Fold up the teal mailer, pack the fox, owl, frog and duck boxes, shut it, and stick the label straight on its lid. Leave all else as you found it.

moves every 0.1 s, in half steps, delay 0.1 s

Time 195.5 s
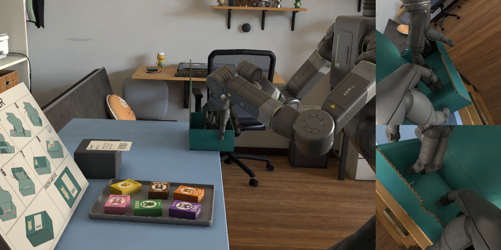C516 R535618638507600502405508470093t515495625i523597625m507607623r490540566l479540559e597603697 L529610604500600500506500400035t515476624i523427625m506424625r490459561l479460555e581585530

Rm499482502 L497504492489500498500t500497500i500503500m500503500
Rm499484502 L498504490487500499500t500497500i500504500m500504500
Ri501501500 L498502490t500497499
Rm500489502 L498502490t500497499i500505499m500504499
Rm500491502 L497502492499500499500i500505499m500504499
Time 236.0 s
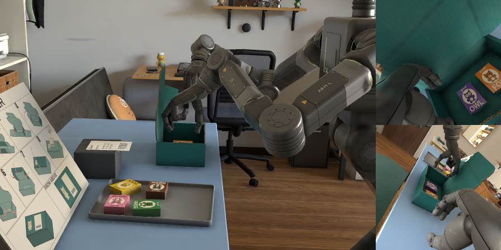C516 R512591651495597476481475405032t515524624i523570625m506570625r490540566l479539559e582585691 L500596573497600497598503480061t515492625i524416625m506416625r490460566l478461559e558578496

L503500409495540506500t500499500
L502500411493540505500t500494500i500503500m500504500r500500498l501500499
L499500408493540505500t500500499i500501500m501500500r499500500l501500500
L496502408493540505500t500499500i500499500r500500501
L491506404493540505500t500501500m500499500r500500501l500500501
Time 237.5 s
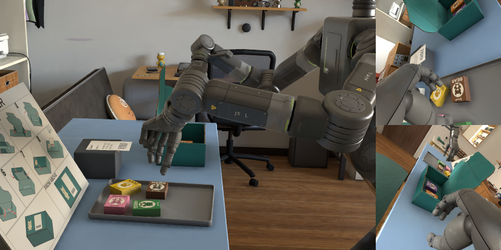C516 R512591651495597476481475405032t515524624i523570625m506570625r490540566l479539559e582585691 L486598503477597495532502405053t515488624i524419625m506419625r490460566l479461560e577564465

L478536435496524504500
L485540457497514503500
L491526476497506500500
L496510489497502500500
hold
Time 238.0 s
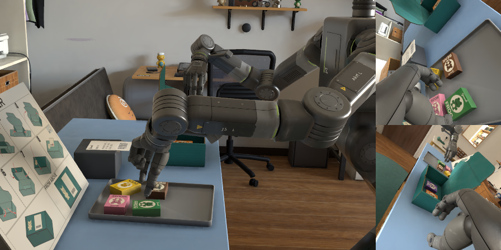C516 R512591651495597476481475405032t515524624i523570625m506570625r490540566l479539559e582585691 L481605490473596497513501401053t515488624i524419625m506419625r490460566l479461560e569564471

hold
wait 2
L497502495
L495502493
hold
hold
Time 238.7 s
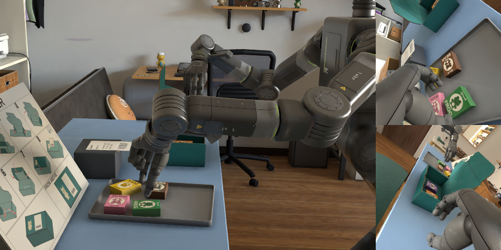C516 R512591651495597476481475405032t515524624i523570625m506570625r490540566l479539559e582585691 L481605490473596496513500401053t515488624i524419625m506419625r490460566l479461560e569563471

hold
L501522496500502500500
L505542494e508508497
L507552495500502500500
L505546494
L501540496501502501500
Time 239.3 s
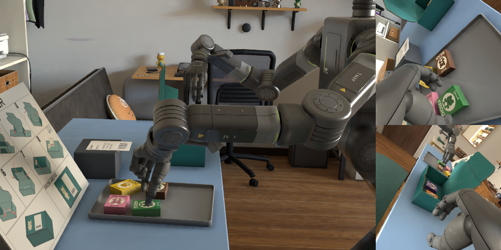C516 R512591651495597476481475405032t515524624i523570625m506570625r490540566l479539559e582585691 L482611490473596496512500401053t515488624i524419625m506419625r490460566l479461560e570565471

L500534494t500497500i500503500m500503500
L497520492t500495500i500505500m500505500
Lt500495500i500505500m500505500
Lt500496500i500505500m500505500
Lt500496500i500505500m500505500
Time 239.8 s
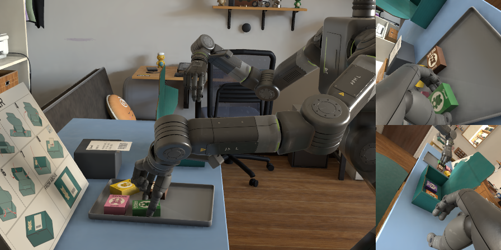C516 R512591651495597476482475405032t515524624i523570625m506570625r490540566l479539559e582585691 L483617489472596497511500401045t515484624i524423625m506423625r490460566l479461560e570568472

Lt500501500i500502500m501500500
Lt500496499m500501499l500500499
Lt500491499i499503500m500503499r500500497l500500497
Lt501490499i499503499
Li500505499m500505499r500500497l501500497
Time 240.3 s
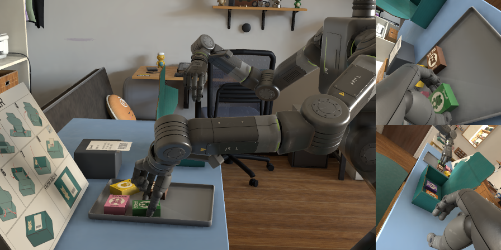C516 R512591651495597476481475405032t515524624i523570625m506570625r490540566l479539559e582585691 L483617489472596497511500401043t515483624i524425626m506425625r490460565l479461559e570568472

L498488496t501491499m500506499r500500497l501499498
L500462500r500500497l501499498
L504442514500494500500t500491499r500500497l500500498
L511444536500486500500
L521456561500476500500r500499497l500500498
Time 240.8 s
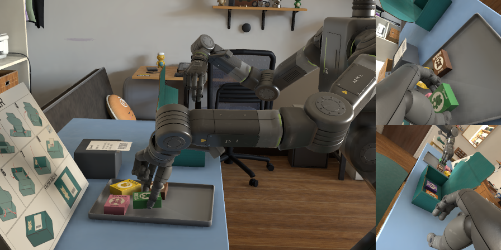C516 R512591651495597476481475405032t515524624i523570625m506570625r490540566l479539559e582585691 L483611491472596497513500401041t515482624i524425625m507426625r490460560l479460555e572566469

L529468585501468499500
L534476597501464499500e524488479
L533480604501464501500r499499498l500499498
L533480604501464501500
L535478606503462500500
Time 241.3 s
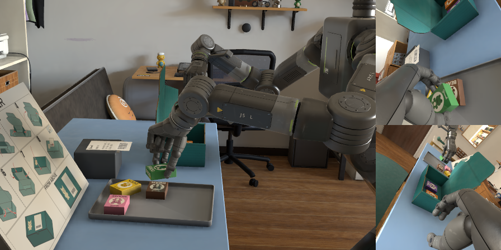C516 R512591651495597476481475405032t515524624i523570625m506570625r490540566l479539559e582585691 L490602511475596488539499408041t515482624i524426625m507426625r490459557l479459552e581564462

L533478604503462500500r500498499l500499499
L532480606503462500500
L528484605503462500500
L521488606501460499500
L511494606500460500500
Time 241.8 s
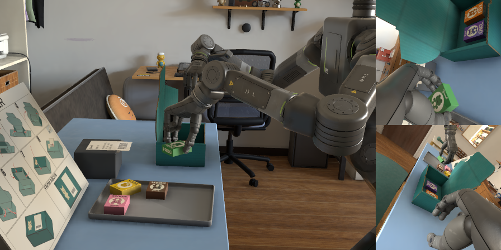C516 R512591651495597476481475405032t515524624i523570625m506570625r490540566l479539559e582585691 L498596538479596482566500425041t515482624i524426625m507426625r490457556l478458551e576567467

L504500607500460500500
L500504606500462500500
L500506606501462499500
L500506609501460501500
L500506609501460501500
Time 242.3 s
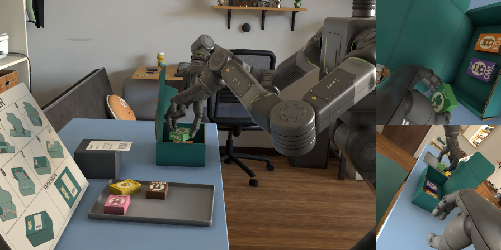C516 R512591651495597476481475405032t515524624i523570625m506570625r490540566l479539559e582585691 L500596566487596476588500452041t515482625i524426625m507426625r490457556l478458551e558575491

L500504606500462500500
L501506605500462500500
L500504606500462500500e469474680
L500506606500462500500e477454677
L501504584500470500500e484446646
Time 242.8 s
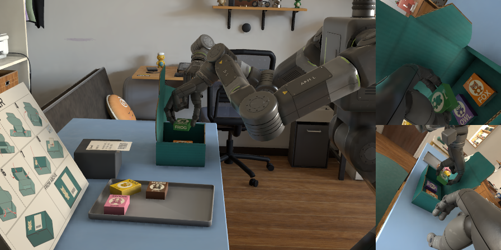C516 R512591651495597476481475405032t515524624i523570625m506570625r490540566l479539559e582585691 L500596594496596473599500485041t515482625i524426625m507426625r490457556l478458551e548576525

L504504541500484500500
hold
hold
hold
L500532497e498486538
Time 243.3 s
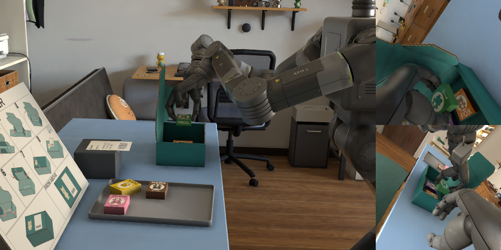C516 R512591651495597476481475405032t515524624i523570625m506570625r490540566l479539559e582585691 L500596605499596472600500499041t515482625i524426625m507426625r490457556l478458551e546570537

L499560499e498484533
L498570493e498484530
L498558493503502500500e498486533
L500548494e500490540
L501536496t500493499i499504499m500503499e501490544
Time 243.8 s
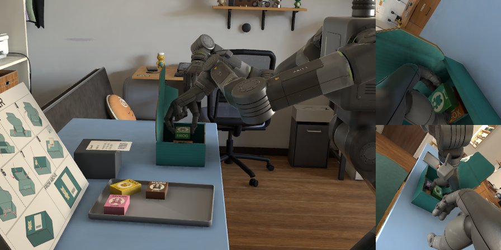C516 R512591651495597476481475405032t515524624i523570625m506570625r490540566l479539559e582585691 L499608605499596472600500498041t515482625i524426625m507426625r490457556l478458550e545569534

L503520497t500498500i500501500m500501500e501490547
Lt500501500i500499500m500499500
Lt500501500i500498500m500499500
Lt500502500i500498500m500498500
Lt500502500i500497500m500498500
Lt500505500i500495500m500494500r500501501l500501501
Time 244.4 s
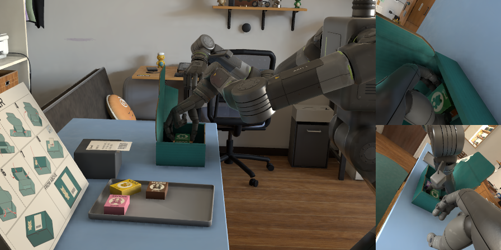C516 R512591651495597476481475405032t515524624i523570625m506570625r490540566l479539559e582585691 L499613605499596473600500497045t515484625i524424625m507424625r490457556l478458550e545569534

Lt500504500i500495500r500501502l501503503
Lr500502506l500501504
Lr500501504l501502504
Lr500501507l501501506
Lr500501505l501501504
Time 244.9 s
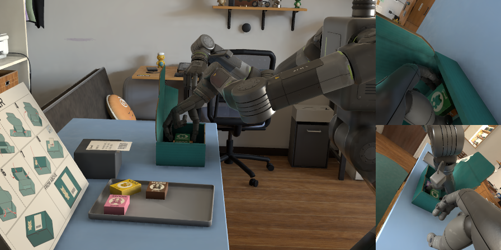C516 R512591651495597476481475405032t515524624i523570625m506570625r490540566l479539559e582585691 L499613605499596473600500497055t515489625i524418625m507418625r490459560l478460555e545569534

Lr500501503
Lt500499500r500500502l500500501
Lr500500501l500500501
hold
L501482496e495476549
L501450496e483444544
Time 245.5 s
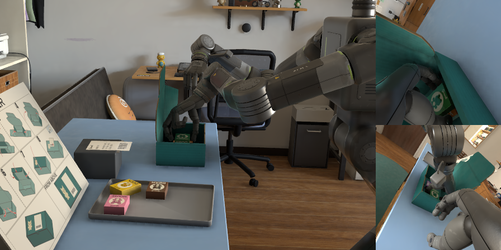C516 R512591651495597476481475405032t515524624i523570625m506570625r490540566l479539559e582585691 L499613605500596473600500497055t515488625i524418625m507418625r490460566l479461559e545569534

L502428486500502500500t500502500i500499500m500499500e478430531
L502430470503506500500m500498500e482444514
L501450445504510498500
L499470419505516497500
L499488398507520495500
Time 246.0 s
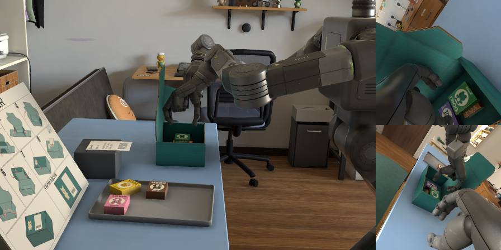C516 R512591651495597476481475405032t515524624i523570625m506570625r490540566l479539559e582585691 L499598598498597475600500492058t515490625i524417625m507417625r490460566l479461559e541558526

L502496389508522497500m499500500
L501500387510522495500e520494417
L500500388510522495500e526488419
L499498387510522495500
L500498388508524497500
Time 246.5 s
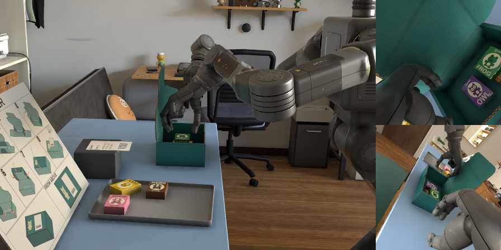C516 R512591651495597476482475405032t515524624i523570625m506570625r490540566l479539559e582585691 L499596571497598482596498473058t515490625i524417625m506416625r490460566l479461559e549558494

L499500387508524497500
L496502390508522497500
L485504393510522495500
L471506403510522495500
L451508414508522497500
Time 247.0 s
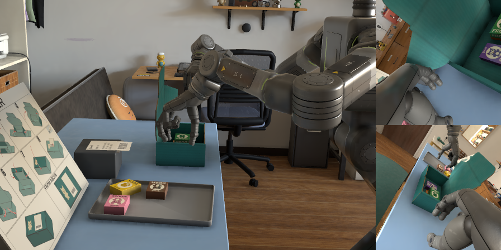C516 R512591651495597476481475405032t515524624i523570625m506570625r490540566l479539559e582585691 L497595544497599490589498454058t515490625i524417625m506416625r490460566l479461559e566555470

L431512421505520497500
L420516427505520497500e464494529
L416516432507520498500
L418516430507520498500
L422518434507518498500
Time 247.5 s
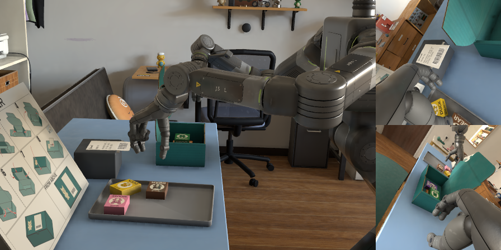C516 R512591651495597476481475405032t515524624i523570625m506570625r490540566l479539559e582585691 L478598525499600497579499439058t515490625i524417625m506416625r490460566l479461559e567554469

L436528443504514498500
L452540458503510500500
L471540472500506500500
L488524484
hold
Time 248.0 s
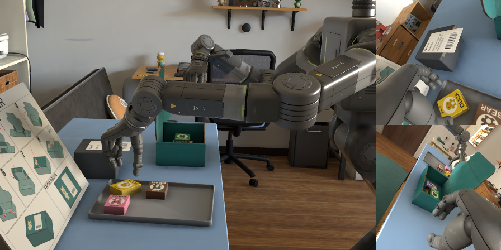C516 R512591651495597476481475405032t515524624i523570625m506570625r490540566l479539559e582585691 L466605516500600501573500432058t515490625i524417625m506416625r490460566l479461559e558558480

L500502494500500500500
hold
hold
hold
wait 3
L497502497
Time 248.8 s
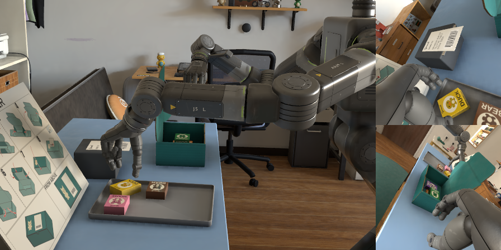C516 R512591651495597476481475405032t515524624i523570625m506570625r490540566l479539559e582585691 L466605515500600500573500432058t515490625i524417625m506416625r490460566l479461559e558558480

hold
L499502499
L500502497
L501506496
L501522496
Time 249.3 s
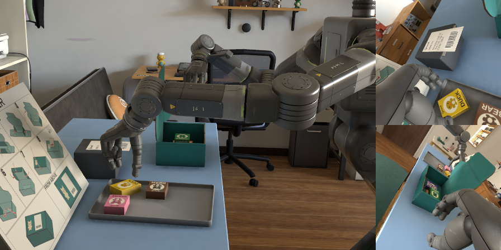C516 R512591651495597476481475405032t515524624i523570625m506570625r490540566l479539559e582585691 L466605515500600500573500432058t515490625i524417625m506416625r490460566l479461559e558558480

L500542497
L500550497500502500500
L498546496
L498538496
L500534497
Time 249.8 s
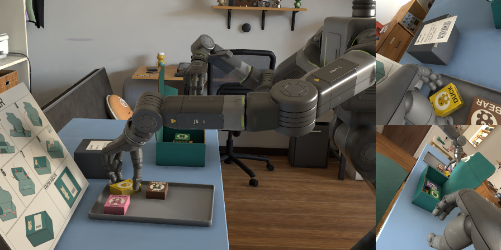C516 R512591651495597476481475405032t515524624i523570625m506570625r490540566l479539559e582585691 L466614515500600500573500431058t515490625i524417625m506416625r490460566l479461559e558561482

L500522497
hold
hold
Lt500497500i500503500m500503500
Lt500495500i500505500m500505500
Li500505500m500505500
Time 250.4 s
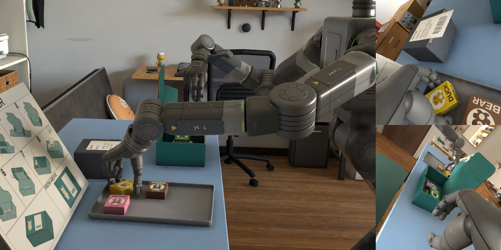C516 R512591651495597476481475405032t515524624i523570625m506570625r490540566l479539559e582585691 L466618515500600500573500431055t515489625i524419625m506418625r490460566l479461559e558563483

Lt500496500i500505500m501505500
Lt500496500i500505500m501505500
Lt500496500i500505500m500505500
Lt500496500i500505500m500505500
Lt500498500i499501500m500501500
Lt500493499i499502500m500502499r500500499l500500499
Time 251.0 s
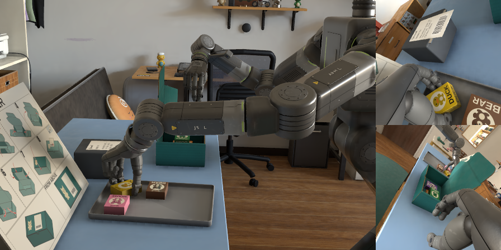C516 R512591651495597476481475405032t515524624i523570625m506570625r490540566l479539559e582585691 L466618515500600500573500431043t515484625i524426626m506426626r490460566l479461559e558563483

Lt501490498i499503499m500503498r500500497l501500497
hold
Lt501490499i500506499m500506499r500500497l501499497
Lt500491499r500500497l501499497
hold
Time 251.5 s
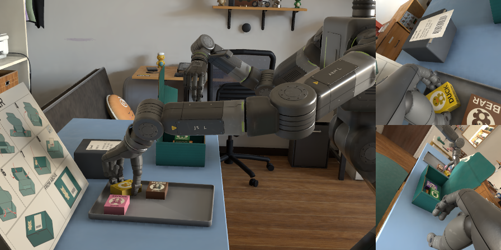C516 R512591651495597476481475405032t515524624i523570625m506570625r490540566l479539559e582585691 L466618515500600500573500431041t515483624i524426625m507426625r490460562l479461556e558563483

Lr500500497l500500498
hold
Lr500499497l500500498
hold
L500488497
L501460499500498500500r499499498l500499499
L512440508500496500500e503462476
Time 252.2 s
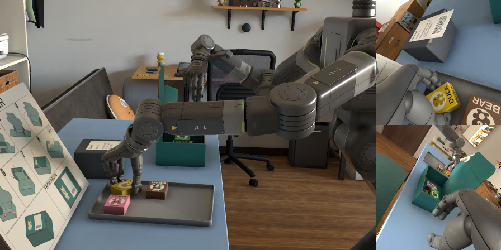C516 R512591651495597476481475405032t515524624i523570625m506570625r490540566l479539559e582585691 L466617515500600500573500431041t515483624i524427625m507426625r490459558l479460552e558563482

L531440522500492500500
L552450538500486500500r500498499l500499499
L570460551500482500500
L580468560501480499500
L586472565501478499500
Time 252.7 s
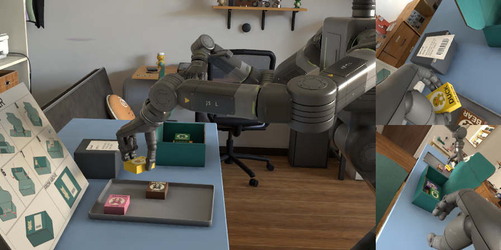C516 R512591651495597476482475405032t515524624i523570625m506570625r490540566l479539559e582585691 L475603523499600499579500438041t515483624i524427625m507426625r490457556l478459551e565557471

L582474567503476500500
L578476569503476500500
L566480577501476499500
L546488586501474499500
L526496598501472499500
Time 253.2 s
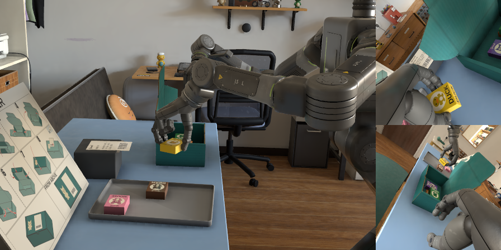C516 R512591651495597476481475405032t515524624i523570625m506570625r490540566l479539559e582585691 L496596540499600499590500456041t515483624i524427625m507426625r490457556l478458550e571555466

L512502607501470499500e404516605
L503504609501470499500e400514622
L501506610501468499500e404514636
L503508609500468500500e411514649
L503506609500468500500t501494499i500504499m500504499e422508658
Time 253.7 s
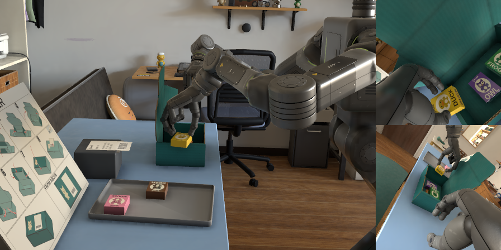C516 R512591651495597476481475405032t515524624i523570625m506570625r490540566l479539559e582585691 L499596567500600500598500480032t515477624i524430625m507430625r490457556l478458550e555559484

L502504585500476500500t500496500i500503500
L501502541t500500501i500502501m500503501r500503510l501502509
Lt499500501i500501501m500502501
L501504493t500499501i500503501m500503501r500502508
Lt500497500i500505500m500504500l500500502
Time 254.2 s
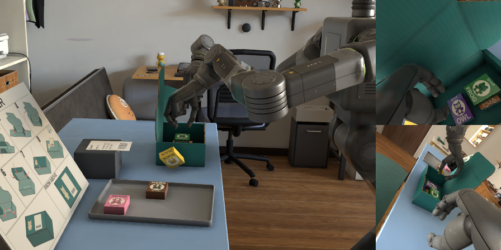C516 R512591651495597476481475405032t515524624i523570625m506570625r490540566l479539559e582585691 L499596585500600499600500497023t515473624i524434625m507434625r490460563l479461557e546560502

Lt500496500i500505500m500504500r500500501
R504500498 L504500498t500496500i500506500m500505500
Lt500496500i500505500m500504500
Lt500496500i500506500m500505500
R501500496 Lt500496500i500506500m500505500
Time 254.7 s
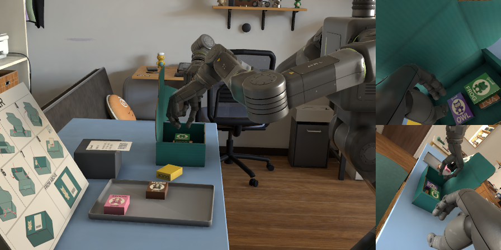C516 R513591651495597476481475405032t515524624i523570625m506570625r490540566l479539559e582585691 L500596585500600500600500496011t515467624i524442626m507441625r490460566l479461559e547560501

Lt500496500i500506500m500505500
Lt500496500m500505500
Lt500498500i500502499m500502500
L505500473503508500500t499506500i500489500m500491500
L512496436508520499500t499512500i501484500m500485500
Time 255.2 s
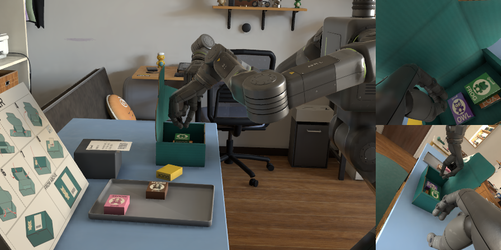C516 R513591651495597476481475405032t515524624i523570625m506570625r490540566l479539559e582585691 L500596584500600500600500497000t516462624i524449626m507448625r490460566l479461559e547560501

L517494405514528496500t500516500i501481500m500481500
L516496397515532495500t500518500i500481500m500482500
L509500399512530495500t500516500i499484500m500484500
L498504402512530495500e539484447
R500504500500500500500 L486510405512528495500e533482457
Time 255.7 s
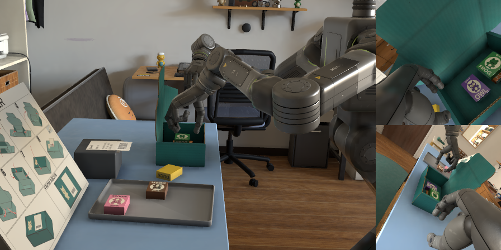C516 R513590651495597476482475405032t515524624i523570625m506570625r490540566l479539559e582585691 L503594564503600508597499475046t515483624i524423626m507422625r490460566l479461559e560560478

L476516404511526496500
L470522410510524498500i500499500
L470524423510522498500
L473536446507518498500
L476546473504512498500
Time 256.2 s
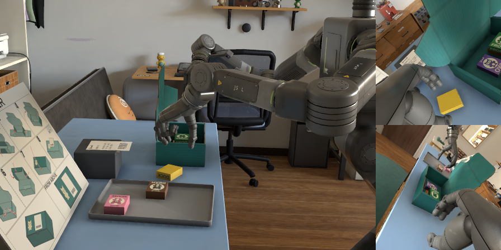C516 R513591651495597476482475405032t515524624i523570625m506570625r490540566l479539559e582585691 L497598542508598516589500454056t515489624i524418625m507418625r490460566l479461559e573557465

L484538494
L493522499
hold
R503500497
hold
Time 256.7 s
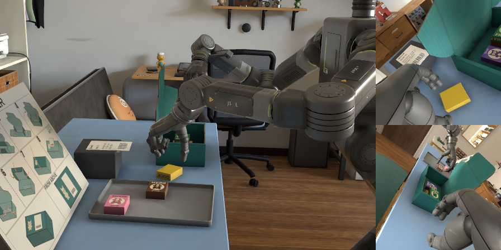C516 R512591651495597476482475405032t515524624i523570625m506570625r490540566l479539559e582585691 L493604540510598518587500450056t515489624i524418625m507418625r490460566l479461559e572560466

L501502496
hold
hold
L503502497
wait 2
L501508499
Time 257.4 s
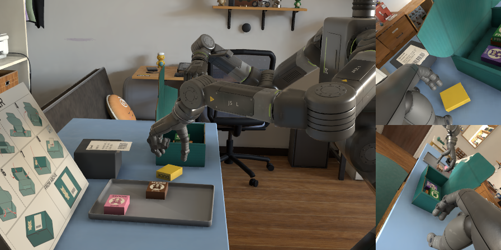C516 R513591651495597476482475405032t515524624i523570625m506570625r490540566l479539559e582585691 L493604539510598518587500450056t515489624i524418625m507418625r490460566l479461559e572560466

L495524509501502499500
L491542519
L492548525
L494542524
L498534517
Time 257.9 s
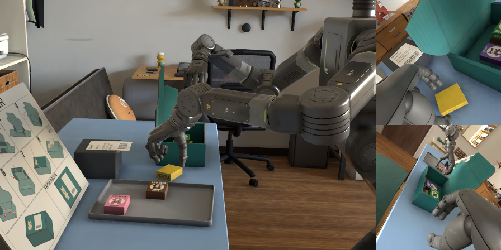C516 R512591651495597476482475405032t515524624i523570625m506570625r490540566l479539559e582585691 L492610543511598518586500449056t515489624i524418625m507418625r490460566l479461559e570563469

L502532510
L503530503
L501526501
L501518499
hold
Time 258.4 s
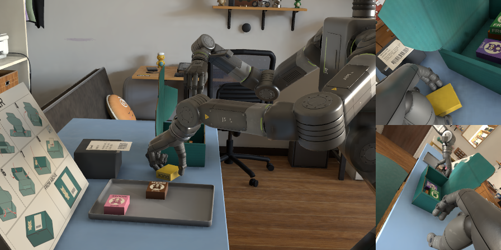C516 R513591651495597476482475405032t515524624i523570625m506570625r490540566l479539559e582585691 L492617546510598518586500449056t515489624i524418625m507418625r490460566l479461559e569566472

L500504497501500499500
Lt500497500i500503500m500503500
Lt500495500i500505500m500505500
Lt500495500i500505500m500505500
Lt500495500i500505500m500505500
